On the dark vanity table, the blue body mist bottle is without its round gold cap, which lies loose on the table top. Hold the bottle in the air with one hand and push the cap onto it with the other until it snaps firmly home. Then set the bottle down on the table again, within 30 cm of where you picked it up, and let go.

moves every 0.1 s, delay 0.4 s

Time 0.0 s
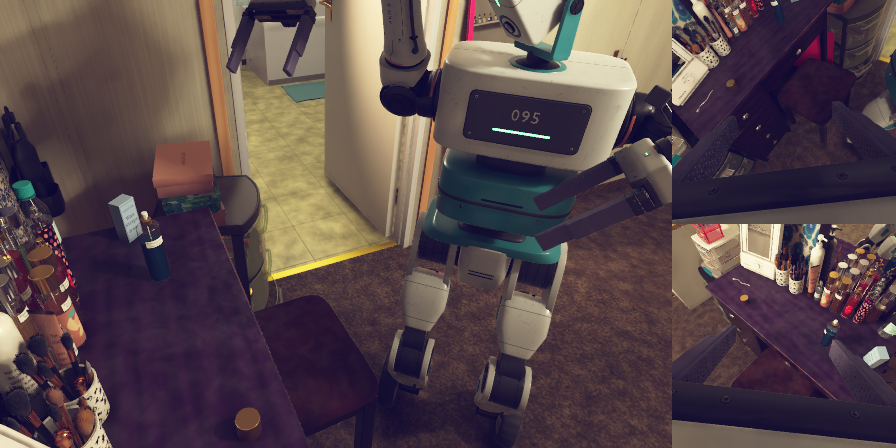C536 R462575483471566431413513548128e523514469 L577602395427567516535515593128e679609382

hold
R500504498 L498501501
R500510495501499500500 L496503501500500501500
R499521488502499500500 L491506503501499502500
R498532481503498500500 L486509505501498503500
R498541477504498500500e493509482 L480513507502498504500
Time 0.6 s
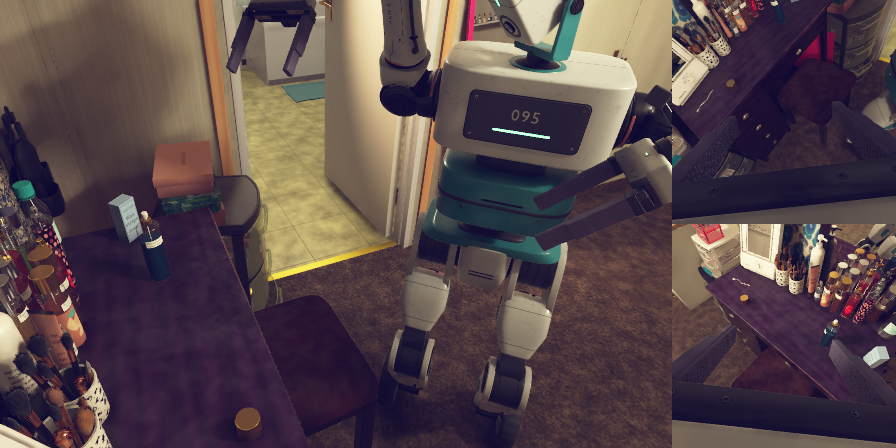C536 R462576483471566431413513548128e523514469 L577602395427567516535515593128e679609382

R498546475504498499500e492511481 L475516508502497505500
R498547474504497499500e490513479 L472518509502497506500
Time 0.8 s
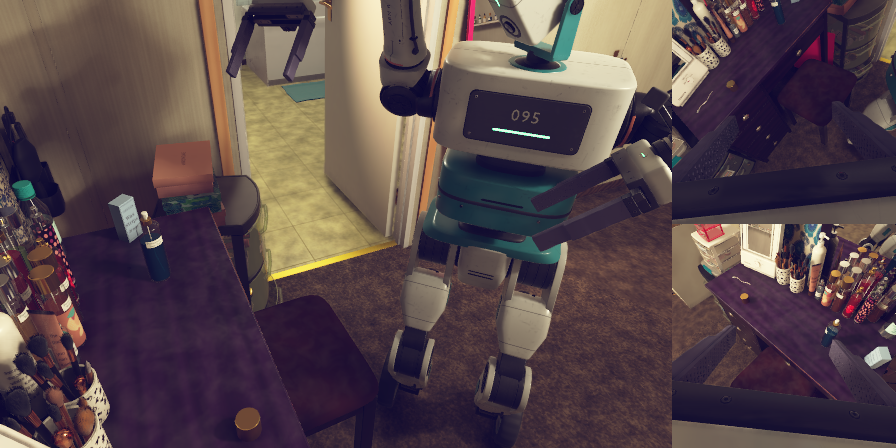C536 R462580480472567432413512547128e522515466 L575603395426566516534515593128e679611382

R498547474505497500460e488515478 L471519509502497506500
R498547473505497500460e489516478 L471520508503497506500
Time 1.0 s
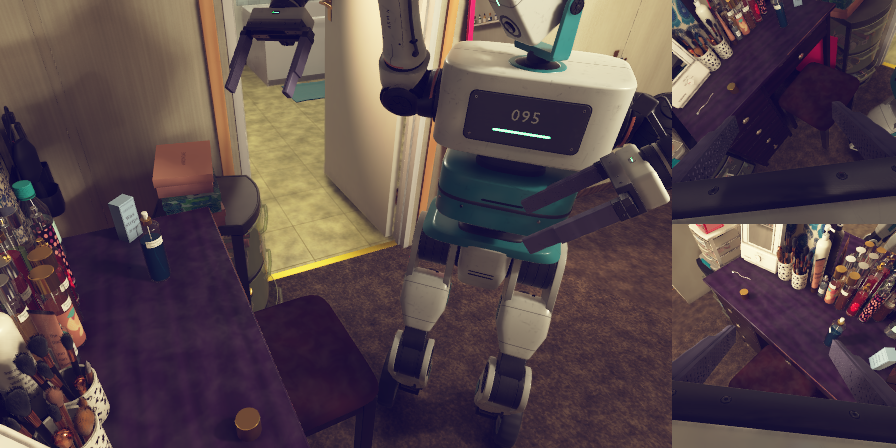C536 R462589475473569433412511546128e520517462 L570606397424563516532514594128e677613382

R499547472504498500460e490517479 L471521507503497507460
R499546471504498500464 L471521507502497507460
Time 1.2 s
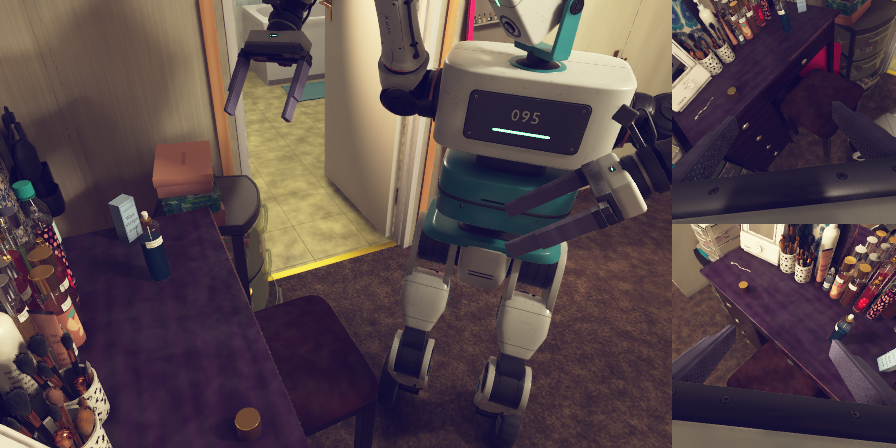C536 R461600469475571435411510545128e517520458 L564610399421560515529514595128e675618383

R499544470505497500500 L471521506502496506460
R500542467505497500500 L471521505503496506500
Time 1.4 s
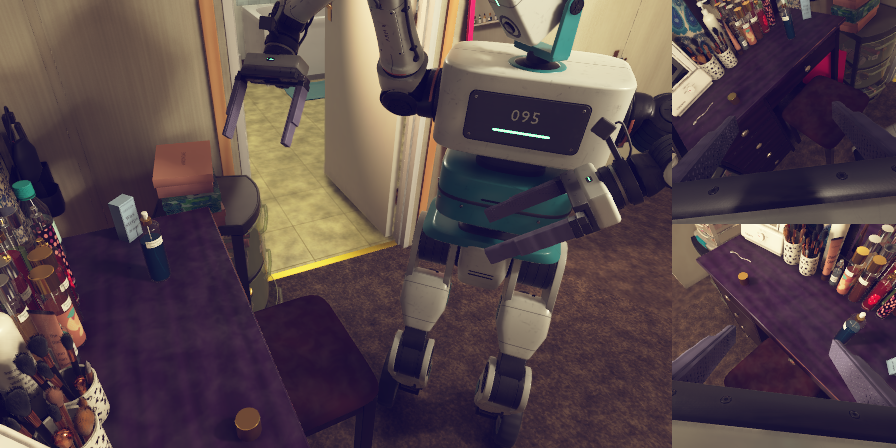C536 R461607465476573436410509543124e516521456 L559613401419557515527514595128e673620384

R500540464504498500500 L472521504503497506500
R501537461504498500500 L472522503502497506468
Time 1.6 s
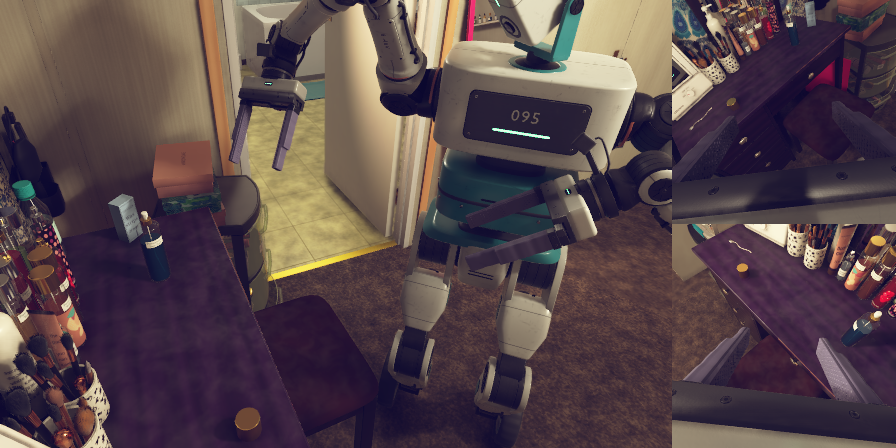C536 R460620457478576439409508542088e512528449 L551619403415551514524513596128e669628387

R501534459504497500500 L472523503502496506500
R502532457504497500500 L472522502502496507500
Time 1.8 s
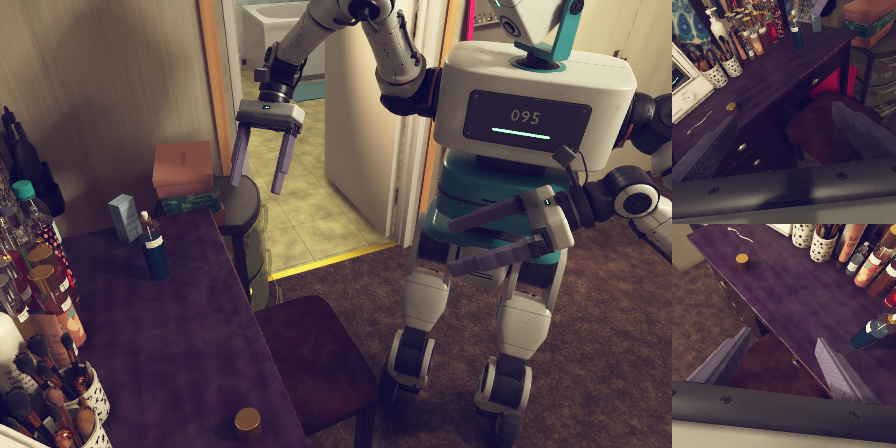C536 R460628452480578441409507540084e512530446 L546623404413548513521512597120e668631388

R503529455504497500500e518519481 L472522501502497507500
R503526452504497500500 L473523501503497506500
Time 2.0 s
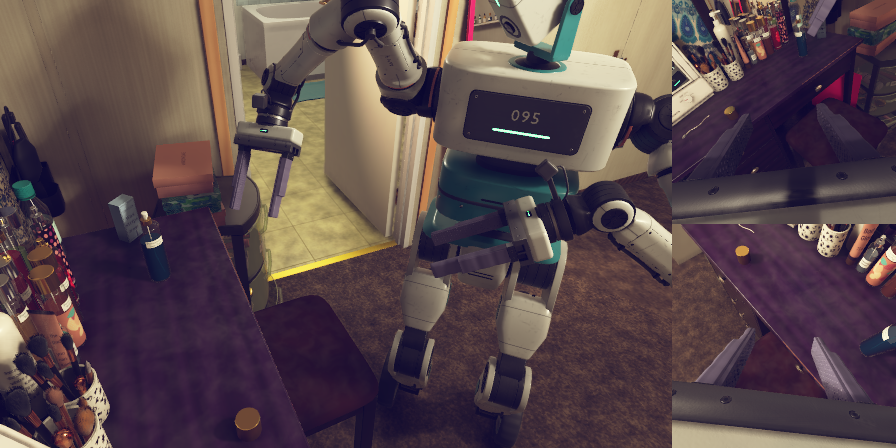C536 R460637444481580443408506539077e512535440 L540627405411544512518511598078e665636392

R503523451504498500500 L473523501503497506500
R505520450504498500500 L473523500502496506500
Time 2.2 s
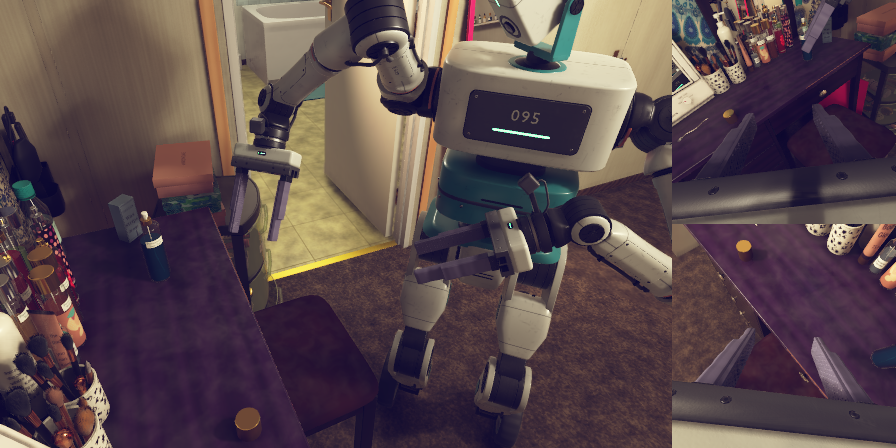C536 R460644435482582445407505537077e515541434 L534632405409540510515510598077e662641396

R506516449504497500500 L473523499502496506500
R506513449504497500500 L473524499503497506500
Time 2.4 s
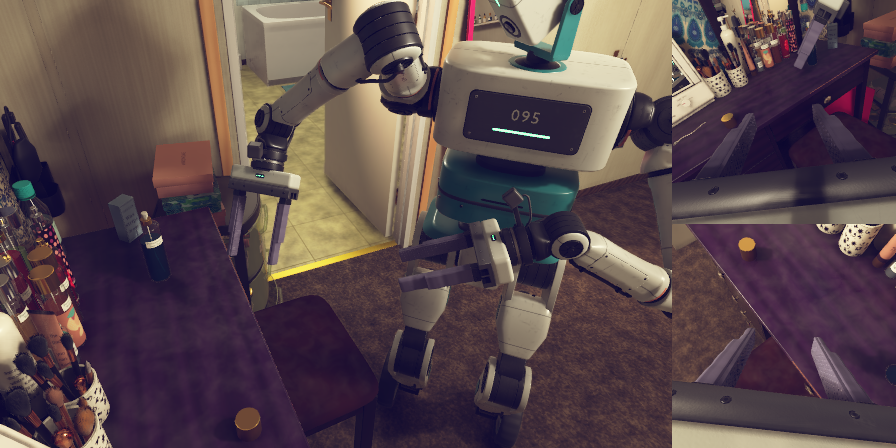C536 R460651425484584448406504535077e519545430 L528637406407535509513509599077e659645400

R506511448504497500500 L473524498503497506500
R506509448503497500500e508510495 L474523497502496506500
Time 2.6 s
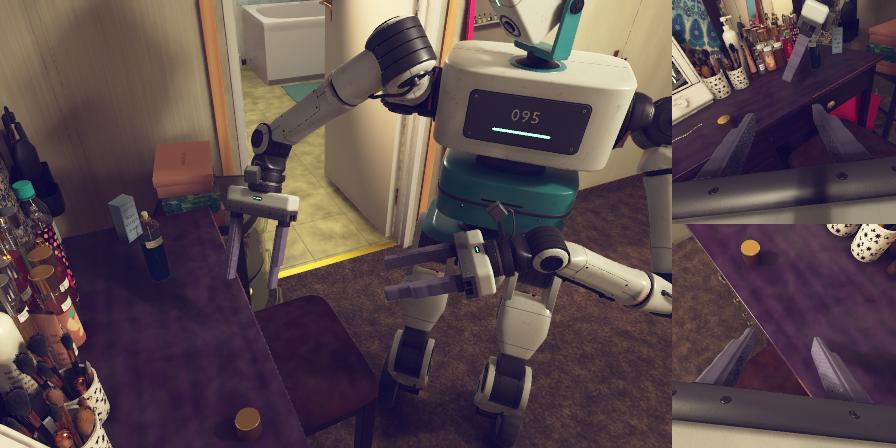C536 R461656414485585450406503534077e523549426 L522642406405531507510507599077e656649405

R507508448503497500500e502510496 L475522497502496506500
R506507450504498500500e501513495 L478520498502497505500
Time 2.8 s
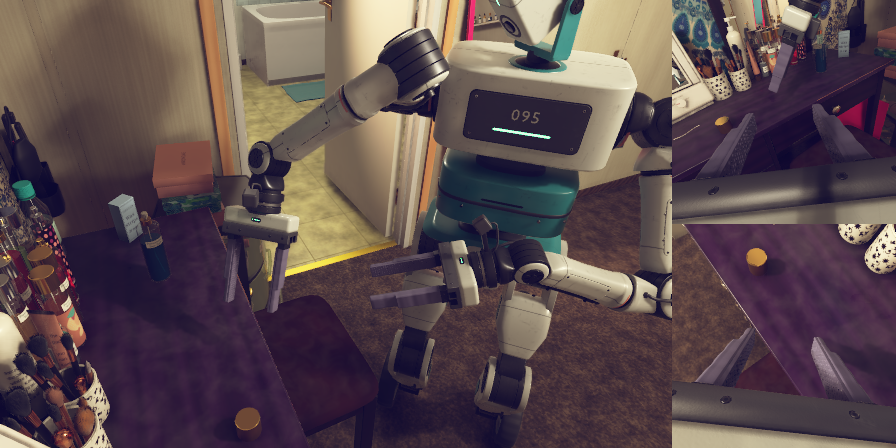C536 R462659403486587453405502531077e528553423 L516648406404526505507505600077e653652409

R506506453504498500500 L482517497502498504500
R505504462502498500500 L487512498501498503500
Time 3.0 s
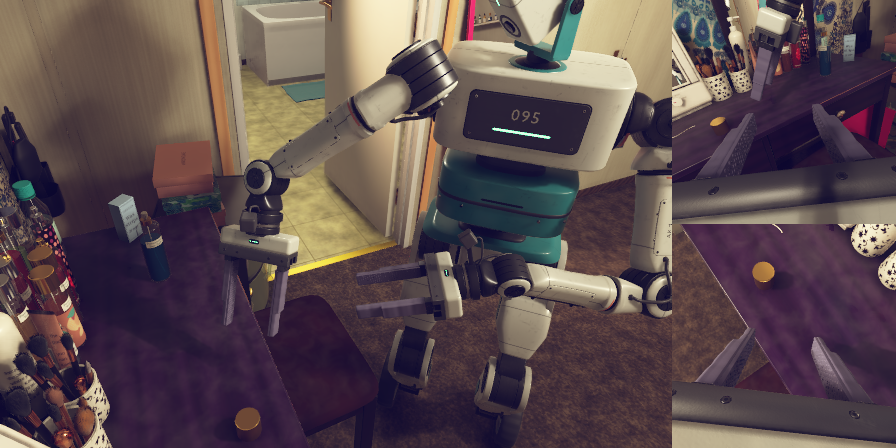C536 R463662391488589455404501529077e531556421 L510653406402522503504503600077e649654412

R503502475501499500500 L492507499501498502500
R501501487 L496504500
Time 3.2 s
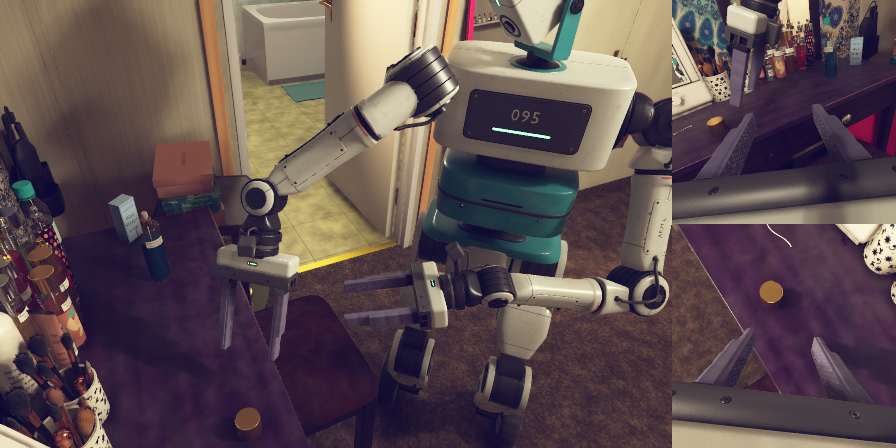C536 R464663380489590458404501527077e532558421 L504658405402517501501502600077e645655414

hold
hold
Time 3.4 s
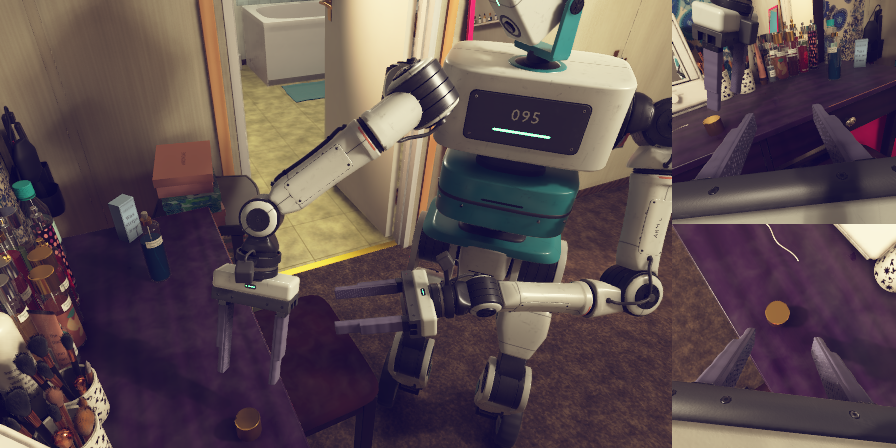C536 R465665370490591460403500525077e532562419 L500661405401514500500501600077e642655414

hold
R500500500
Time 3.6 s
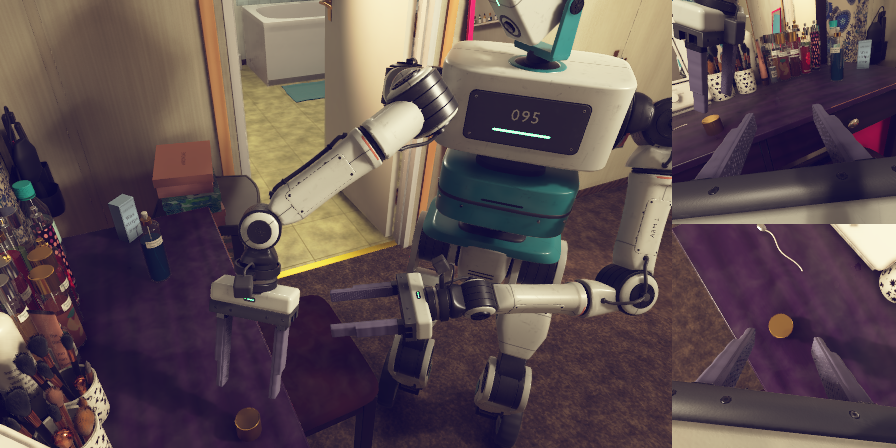C536 R466665365490592461403500525077e532565418 L499662405401513499499500600077e641655415

R500504498
R499510496
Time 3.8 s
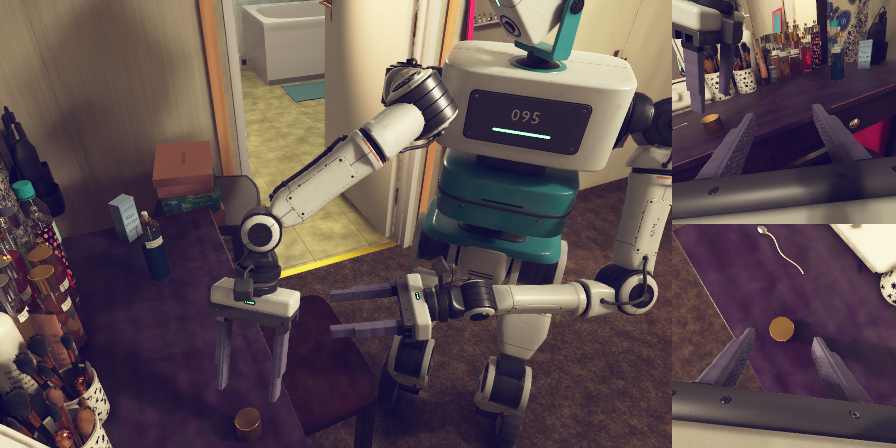C536 R466665365490591461403500525077e532566418 L499663405401513499499500600077e640655415

R499520492
R499526489
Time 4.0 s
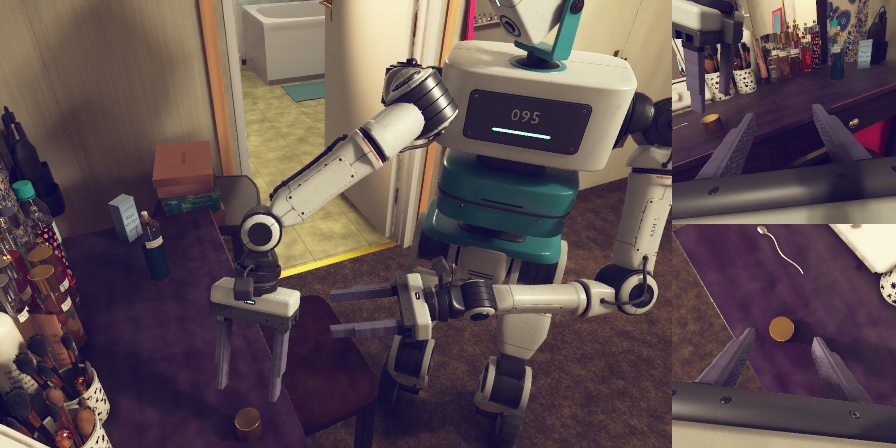C536 R466665365490591461403500525077e532566418 L499663405401513499499500600077e640655415

R499526489
R498520491500500500460e490514499
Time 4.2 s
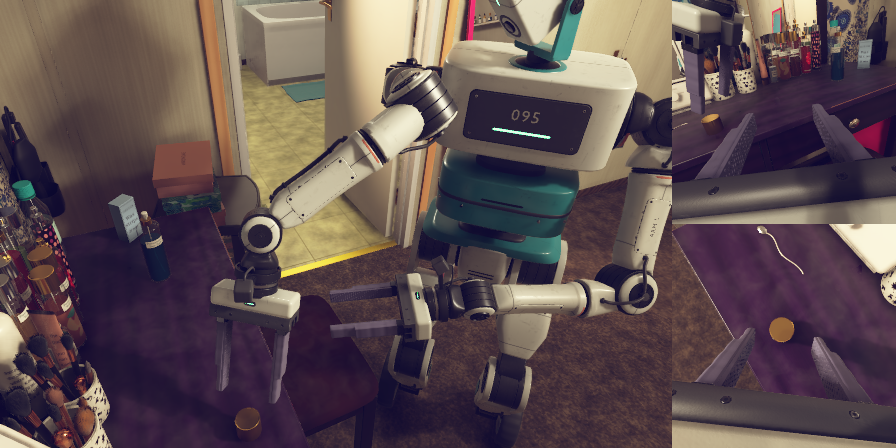C536 R466666364490591461403500525077e532566418 L499663405401513499499500600077e640655415

R498514494500500500460
R499510496500499500460
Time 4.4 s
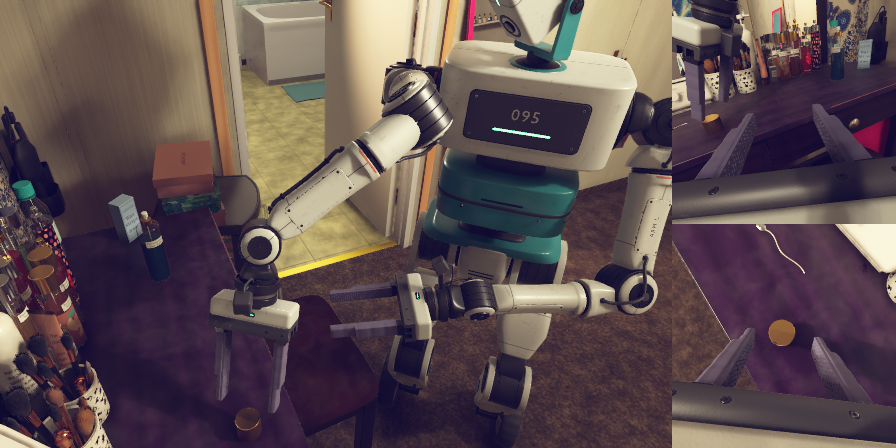C536 R466672362490592461403500525077e530569417 L499663405401513499499500600077e640655415

hold
R500501499
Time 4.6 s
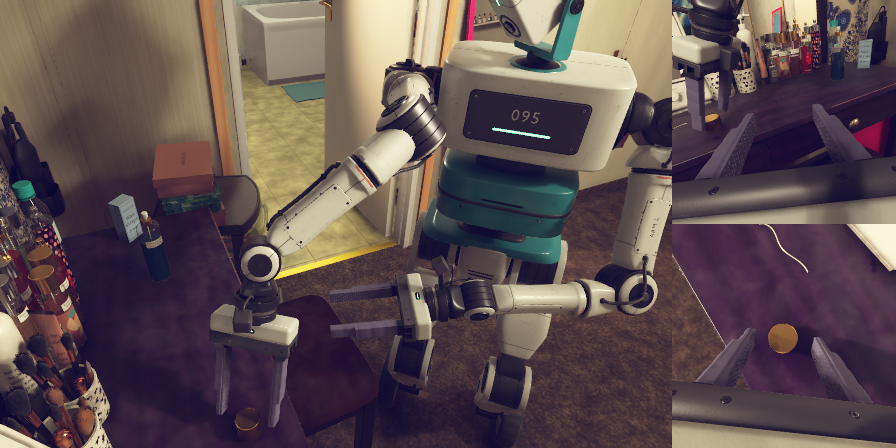C536 R465677360490592461403500525077e529574417 L499663405401513499499500600077e640655415

R500500500500501500460
R500500500500500500490
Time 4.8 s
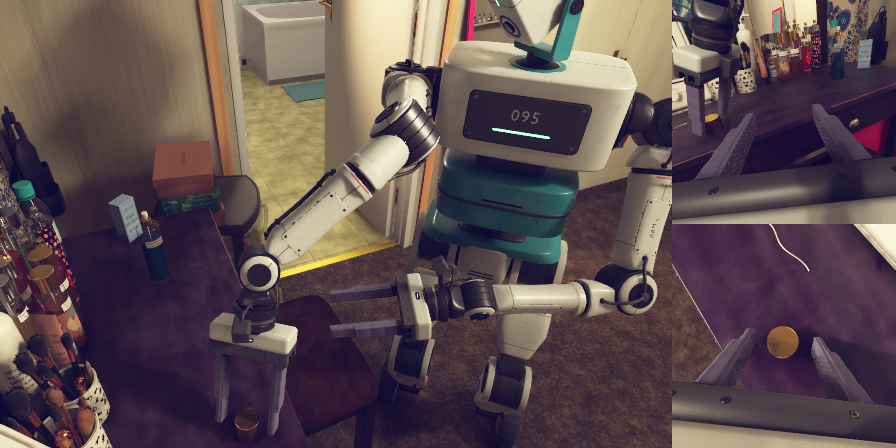C536 R465680359490592461403500525077e526577417 L499663405401513499499500600077e640655415

R500500500500500500490
R500500500500500500490
